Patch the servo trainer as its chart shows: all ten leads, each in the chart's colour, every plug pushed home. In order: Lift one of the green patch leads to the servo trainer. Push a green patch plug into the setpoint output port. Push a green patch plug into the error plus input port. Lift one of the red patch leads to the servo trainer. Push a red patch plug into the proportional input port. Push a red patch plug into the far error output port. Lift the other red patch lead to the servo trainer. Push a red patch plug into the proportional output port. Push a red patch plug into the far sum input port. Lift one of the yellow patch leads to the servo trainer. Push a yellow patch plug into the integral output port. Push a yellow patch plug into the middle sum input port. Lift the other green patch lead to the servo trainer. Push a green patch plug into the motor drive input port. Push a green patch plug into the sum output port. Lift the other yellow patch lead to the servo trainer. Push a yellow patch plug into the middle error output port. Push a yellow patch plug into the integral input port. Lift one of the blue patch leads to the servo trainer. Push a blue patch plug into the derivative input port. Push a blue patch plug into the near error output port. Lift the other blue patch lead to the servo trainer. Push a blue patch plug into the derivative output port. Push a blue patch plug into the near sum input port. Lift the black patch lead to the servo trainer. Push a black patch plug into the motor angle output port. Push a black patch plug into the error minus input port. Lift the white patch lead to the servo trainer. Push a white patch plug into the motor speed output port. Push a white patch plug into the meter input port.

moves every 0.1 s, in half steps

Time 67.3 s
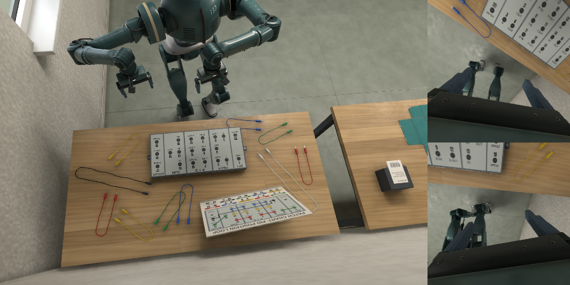C570 R426741397499600501409500458110e368719430 L507738403500600500410500457110e566697448

hold
hold
L494502501500498503500
L486504502503494510500
L476504505502488517500e509504502
L469504504505482524500e512502504
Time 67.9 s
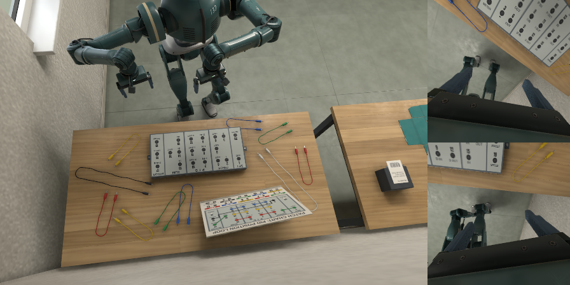C570 R426741397499600501409500458110e368719430 L505738403493600501412494453110e566697447

L460502507507478530500e513508502
L451500505511472536500e515510504
L442492507514466541500e516510505
L440484507521460546500e519514504
L436476505526454552500e524516505
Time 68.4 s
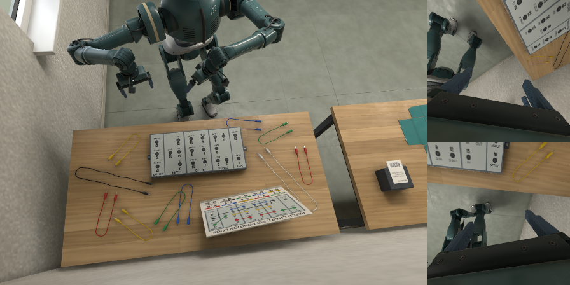C570 R426741397499600501409500458110e368720430 L489736405454589506439474425110e570700448

L434464501533450555500e525520506
L439452494541446559500e526518509
L444440485549440562500e529520512
L458430473556438562500e530522513
L472422461565436567500e532524514
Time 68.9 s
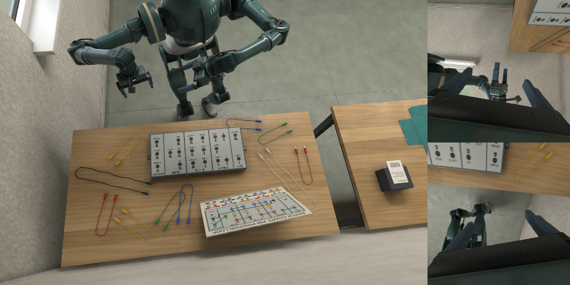C570 R426741397499600501409500458110e368720430 L475721401413549498500496400110e577704451

L491422446573436570500e532528514
L511424433579436572500e530530513
L533432420586436572500e529528515
L556446412587438574500e530526517
L577468405589440575500
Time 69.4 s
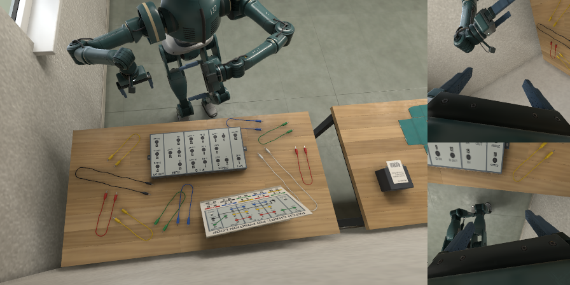C570 R426741397499600501409500458110e368719430 L481704383407504465528569433110e585711455

L595490404592440577500
L608516406589440578500
L618542416588440576500
L623564430586442575500
L621582449580442573500e522520521
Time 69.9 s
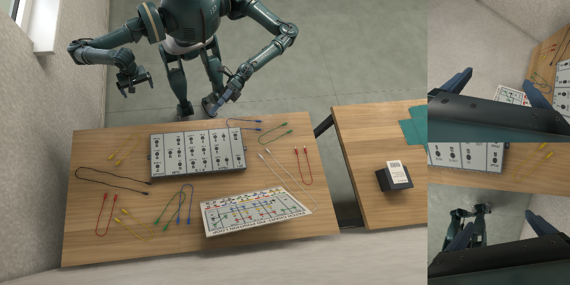C570 R426741397499600501409500458110e368719430 L514713359447500415468593520110e592717460

L620596468574442568500e521520518
L612606487569442562500e520520520
L602610504565444557500e515520516
L591608519560446550500e515514516
L580604530553450543500e512510514
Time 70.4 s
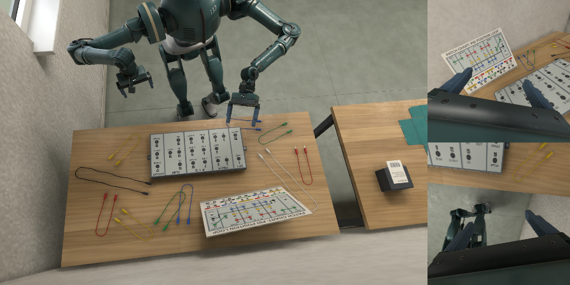C570 R426741397499600501409500458110e368719430 L541742359486537408414541530110e597723465

L568596539548452536500e510510513
L556584545541456531500e509510512
L546570545536462525500e509508512
L537560541530468520500e509506512
L528548536524474515500
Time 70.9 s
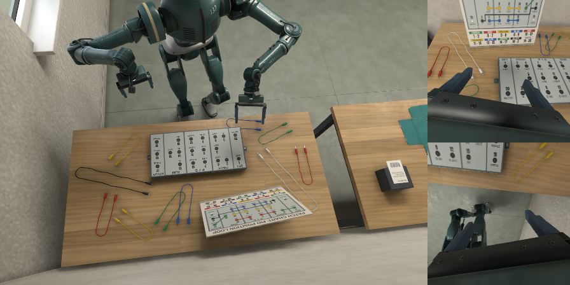C570 R426741397499600501409500458110e368719430 L555762370503565424401510505110e600725469

L518534529518482509500
L511520518514488505500
L507508508
L502502501502498501500
hold
hold
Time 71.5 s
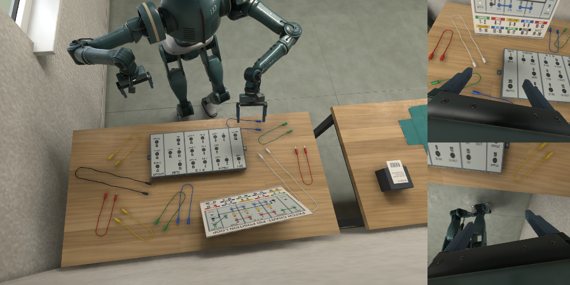C570 R426741397499600501409500458110e368719430 L557766373506571430400506498110e600726470

R502500501 L500500500
R510504503504502495500
R528512506510504487500
R546518512517508478500
R566522519523512470500
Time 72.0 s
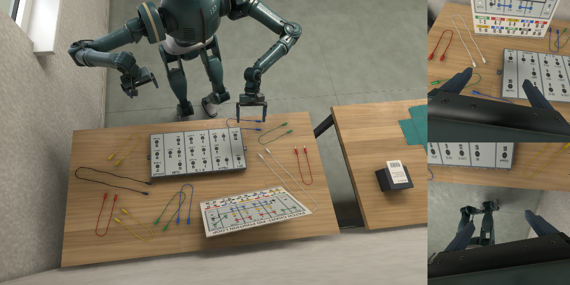C570 R433744399511599509408514463110e368721429 L557766373506571430400506498110e600726470

R585520527532518464500
R599514532543526457500e507516488
R609504535552534454500e507512490
R612490534562540454500e507518490
R615476527575548454500e511524488
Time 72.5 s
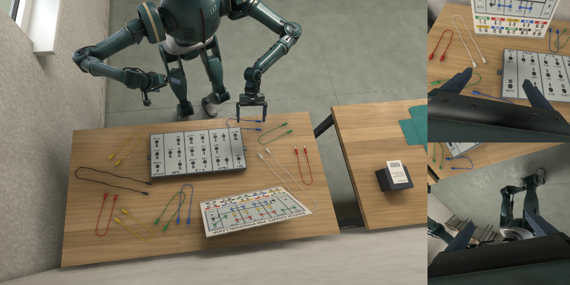C570 R458746407550578537415553500110e371726425 L557765374506571430400506498110e600726470

R613464510584554458500e510526490
R607456491593558463500e514530488
R595456467601560469500e512530491
R581466443608560476500e510528493
R566482422609560482500e511530496
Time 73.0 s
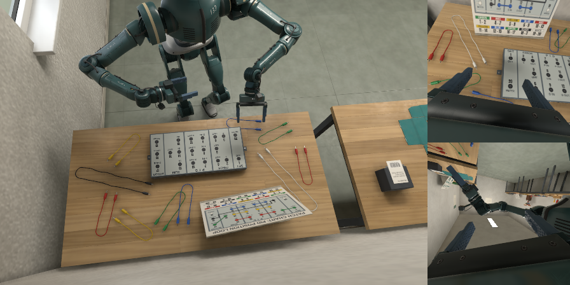C570 R485736402589518541455536582110e375734422 L557766373506571430400506498110e600726470

R552504409608556489500e510530497
R537528405605552494500e508526499
R524546408596548495500e508524499
R516560419587542498500
R509566432574534501500
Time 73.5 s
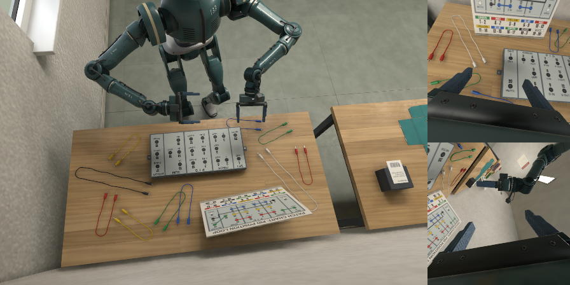C570 R495745377600492495500446584110e378741421 L557766373506571430400506498110e600727470

R504564445562528501500
R501552463546522502500
R498536479530516503500
R498520489516508502500
hold
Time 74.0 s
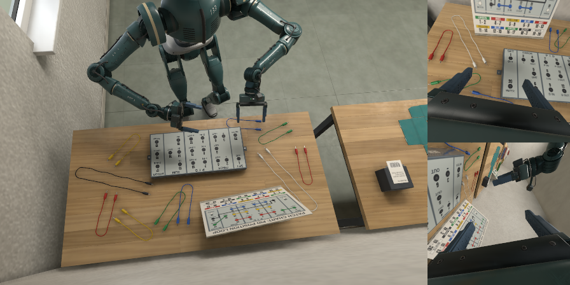C570 R495755369598498479512422562110e379745421 L557766373506571430400506498110e600726470

hold
hold
R500498500500500500500
R503498492506504499500
R507498480517508498500
R514496468529514495500
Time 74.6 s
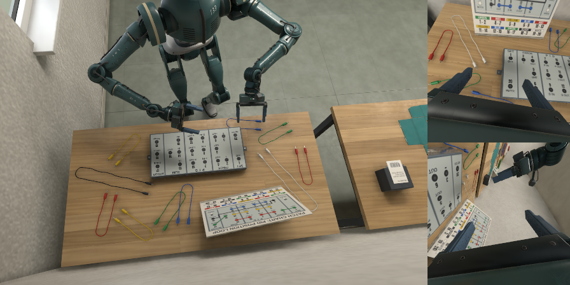C570 R496755367597498476513419557110e380745420 L557766373506571430400506498110e600726470

R521498456542520494500
R525502446554524495500
R528504443562528494500
R530510447569532495500
R531516453575534497500e540484460
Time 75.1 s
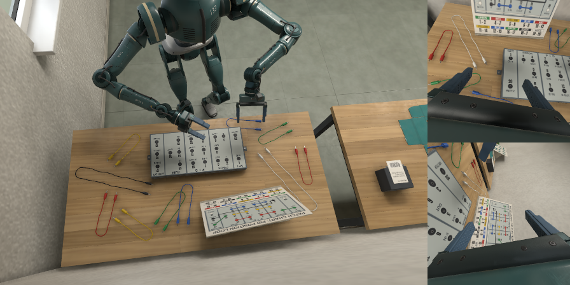C570 R503756354589511456515401506110e387743412 L557766373506571430400506498110e600726470

R526522462576536499500e542480461
R522528477573536503500e542472461
R516528485571538506500e545464461
R509526494564538508500e545460464
R500522503557538511500e539454469
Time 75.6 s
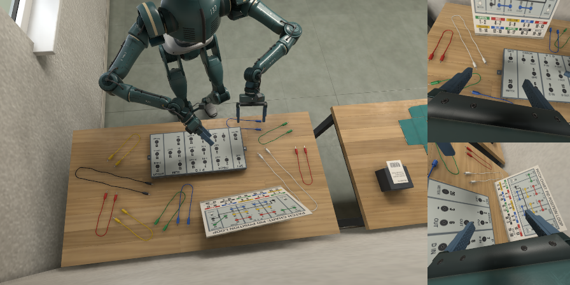C570 R508763347569549447505424435110e398735402 L557766373506571430400506498110e600726470

R494518508548536513500e531458476
R488512509538532513500e530462480
R487510510529526512500e524466485
R487506508518518509500e517476490
R492502504511510506500e508490496
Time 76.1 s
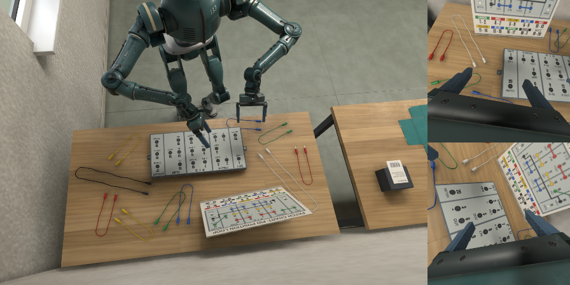C570 R506766350551570450493445417110e405726397 L557766373506571430400506498110e600726470

Re504496498
hold
hold
hold
R500488500507508498460 L502480501506498502460
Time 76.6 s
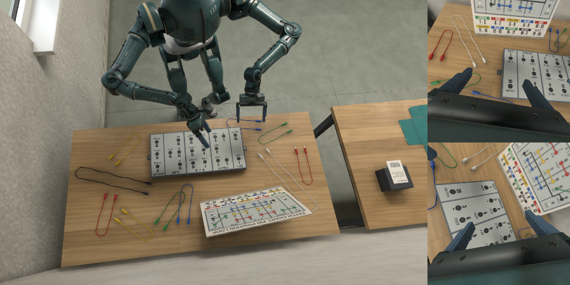C570 R505766350550571450492447416110e406725397 L557765374506571430400506498110e600726470

R499478502518520493460 L500456503516496505460
R499464502528532489460 L499428504525494506460
R498456503535540487460 L498414506530492507460
R496450502537544488460 L499420504527492508460e475444474
R498450503537546488460 L499444504521494506460e480458483
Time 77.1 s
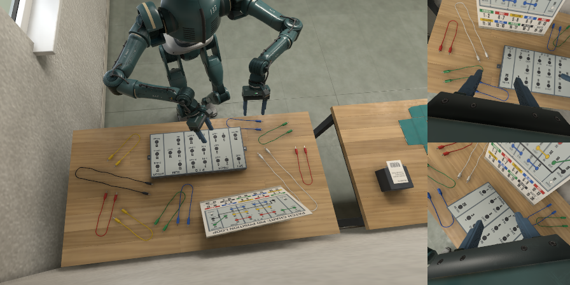C570 R505754350543580457458475413065e409721395 L556746375505585448400501492065e596714465

R499450502536548489468 L500470503510498503460e489474492
R499454502534546491500 L499492502504500501460e495492496
R499460502526538492500 L500500500500500500462
R499470502518528496500
R497486500510516497500
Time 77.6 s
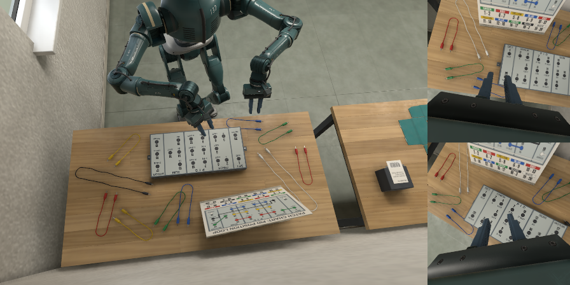C570 R505744351535587464430499429038e416716393 L556744375504586450400500492020e595711463

hold
R498500499500500500500
R500500500
B501500499
B505503489
B512507473
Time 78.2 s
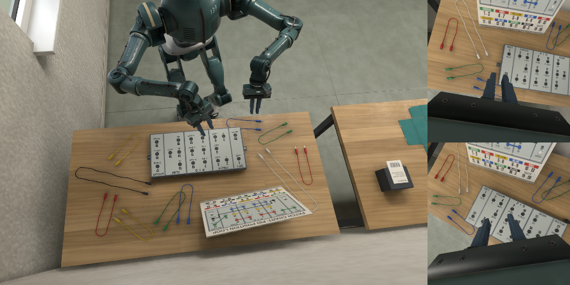C570 R503744350535587464428500430038e416716394 L556744374504586450400500493014e595711462

B518510462
B518509463
B511506477
B506504486
B508506481
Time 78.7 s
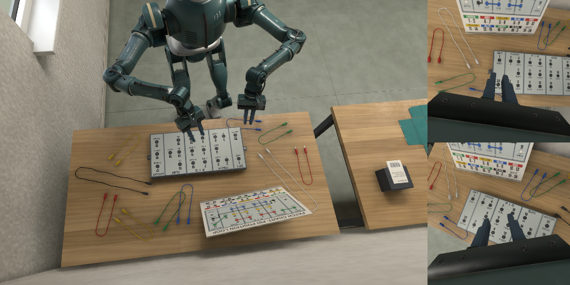C570 R494744344531587461422500438038e411716396 L548745362499587450400500503014e596711445

B514510467
B517511461
B513509469
B506505484
B506505485
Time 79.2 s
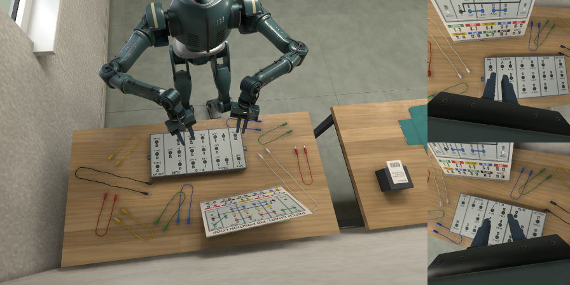C570 R483744339526587458415500447038e407716400 L539744351493587450401500514014e596711429

B511510473
B515514461
B514513464
B508507480
hold
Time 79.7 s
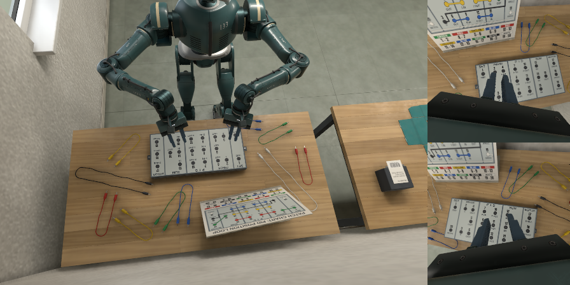C570 R474744336522587455410500456038e404716405 L531744343488587451403500524014e595711414

hold
hold
hold
R518510506498502499500 L514514508505504496500
R539520515494504498500 L531532519508510493500
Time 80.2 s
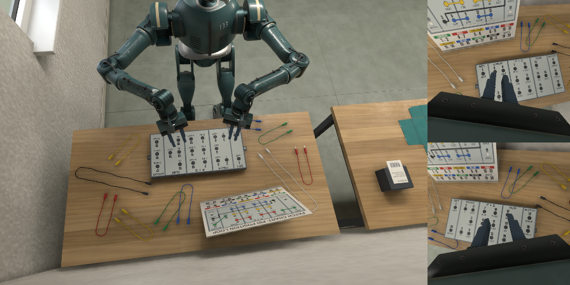C570 R475745337522586455410500456038e404716405 L532745344488587453403501525014e596712415

R563532523491506498500 L548550529513514490500
R578540526490508497500 L561562536518518486500
R587542528489510494500 L565570539521520486500
R588544529489510494500 L567570541520522487500
R587542531489510494500e555516477 L567568541520522487500
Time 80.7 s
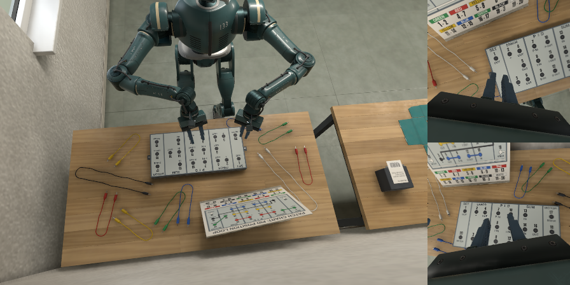C570 R496755344521581446407499463038e414721399 L547762353492594468409506542014e606718421

R583542530489508494500 L567568541521522488500
R568534523491506496500 L566568542521522488500
R550526517492506497500 L569570542520522490500
R526510509 L567568541522522491500
R509504504 L564566541522522491500e522516524
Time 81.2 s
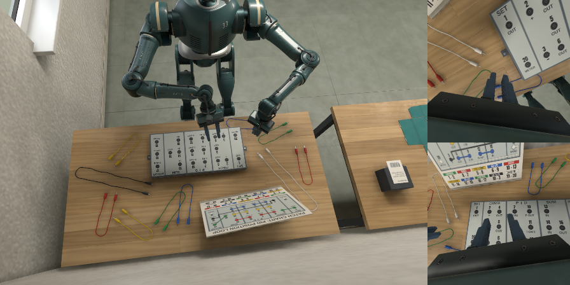C570 R512763350520576439405500469038e426725395 L566780364497599488421505561014e615724429

L556564535518520493500e515512516
L544564528515516496500
L531566519510510497500
L517562510505506496500
L506550505
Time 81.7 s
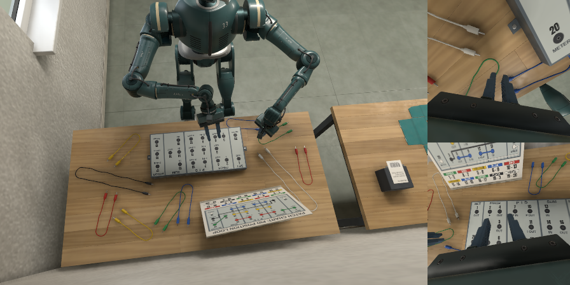C570 R512763350520576439405500469038e427726395 L576796371500600499429500570014e617730432

L500534500
L500518500
hold
hold
hold
L500502500
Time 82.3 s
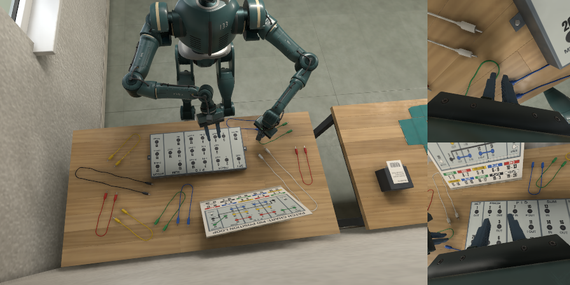C570 R512763350520576439405500469038e427726395 L576802371501600500430501571014e616732432

L500506500
L499510502
L500512503502498501500
L502512501
L500512500
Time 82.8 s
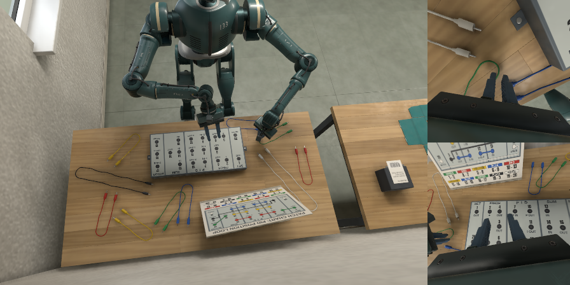C570 R512763350520576439405500469038e427726395 L577805371500600501429500570014e616733432

L499510502
L500510503
L502512501
L502512501
L500510500
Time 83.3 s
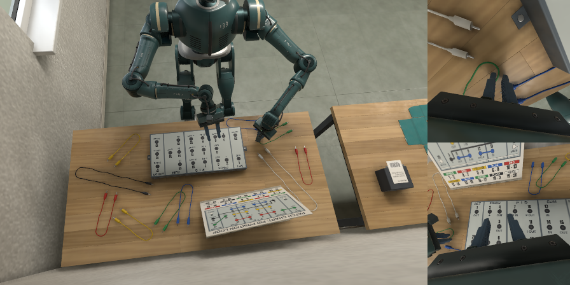C570 R512763350520576439405500469038e427726395 L577808372500600500429500570014e616734432

L500510500
L500510500
L500510500
L500510500
L500510500
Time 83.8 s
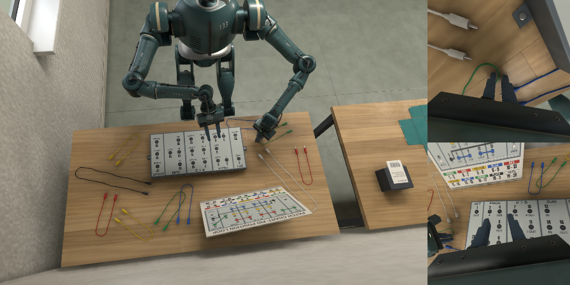C570 R512763350520576439405500469038e427726395 L577810372500600500429500570014e615735432

L500500500
hold
hold
hold
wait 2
L500500500500500500492
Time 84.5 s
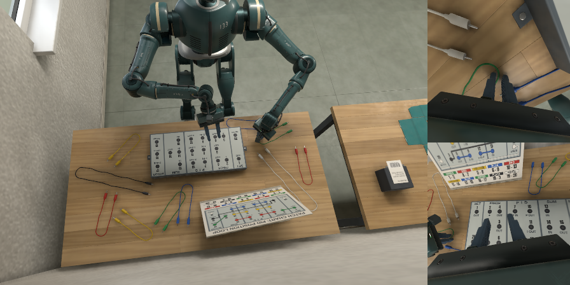C570 R512763350520577439405500469038e427726395 L577810372500600500429500570014e615735432

hold
hold
hold
hold
hold
L503492500499494502500
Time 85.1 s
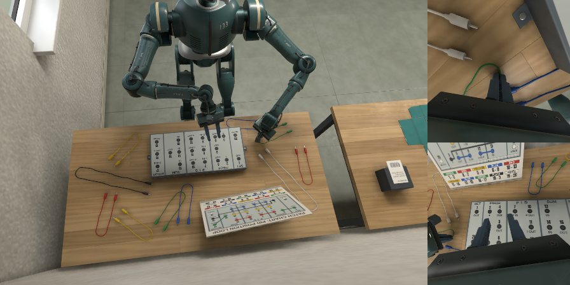C570 R512763350520576439405500469038e427726395 L577810372500600500429500570003e615735432

L507482500496488502500
L513470502496484502500
L516462502498480503500
L520452503496472505500
L524444505495468506500
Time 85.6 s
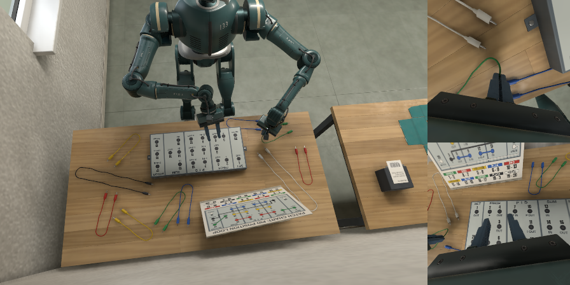C570 R512763350520577439405500469038e427726395 L580802372498600497418500557003e620732436

L529430505495462506500
L532422504496456509500
L534412505496450512500
L535404504496444512500e525464536
L527400501498442513500e518464529
